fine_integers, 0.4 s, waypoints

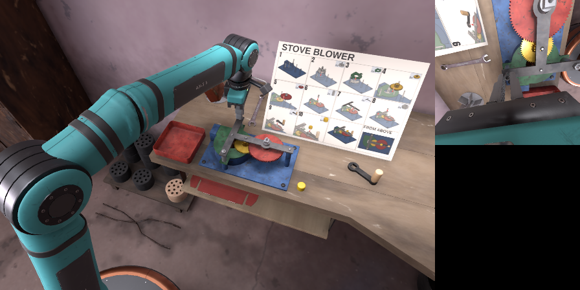R 773 21 915, 0 0 -100, -93 -37 0, 12. Camera 235 -382 1583, 45 44 -77, 63 -78 -7
77253,2053,91454,-25957,17615,29,1179

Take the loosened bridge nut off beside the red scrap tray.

75088,8500,91203,-20028,24261,20,0
